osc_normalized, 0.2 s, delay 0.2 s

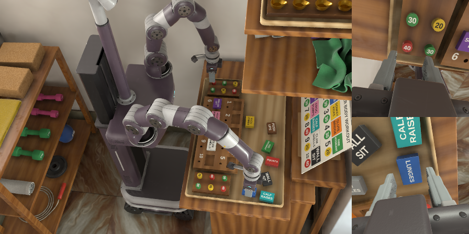R 534 -319 835, -1 0 -100, -11 -99 0, 54. L 312 257 873, -1 -1 -100, 0 -100 1, 47. Base. Camera 514 -1093 2443, -18 56 -81, 98 17 -10

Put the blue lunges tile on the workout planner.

[0.001, 0.002, -0.077, 0.000, 0.000, 0.000, -0.15, 0.000, 0.000, 0.000, 0.000, 0.000, 0.000, 0.01, 0.000, 0.000, 0.000]
